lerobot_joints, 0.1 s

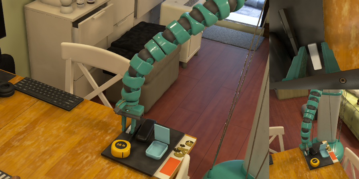R joints -21 23 15 -4 16 -17 -47, 696 -203 31, 6 3 -100, 51 -86 0, 28. Torso joints 844. Camera 1566 956 1167, -51 -67 -54, -81 59 4
{"j1.pos": -20.8, "j2.pos": 22.7, "j3.pos": 14.6, "j4.pos": -4.4, "j5.pos": 16.4, "j6.pos": -17.0, "j7.pos": -47.4, "grip.pos": 26, "t1.pos": 843.6}

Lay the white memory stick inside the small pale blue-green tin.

{"j1.pos": -20.8, "j2.pos": 22.7, "j3.pos": 14.6, "j4.pos": -4.4, "j5.pos": 16.4, "j6.pos": -17.0, "j7.pos": -47.4, "grip.pos": 10, "t1.pos": 843.6}
